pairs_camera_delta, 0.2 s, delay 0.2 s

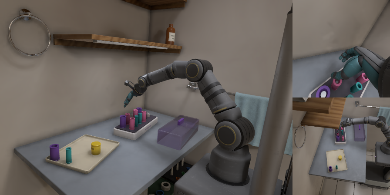R -120 38 1126, -55 82 17, -3 -23 97, 47, tips 13 9 105, 18 68 105, 3 69 106. Base. Camera 466, 6 -97 -23

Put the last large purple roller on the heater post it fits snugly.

position x=-70 y=+21 z=-100 rotation rx=+0.2 ry=-4.0 rz=-0.6 grip=+1 thumb thumb_x=+0 thumb_y=+0 thumb_z=+0 index index_x=+0 index_y=+0 index_z=+0 middle middle_x=+0 middle_y=+0 middle_z=+0 | base forward=+0 left=+0 turn_left=+0.0
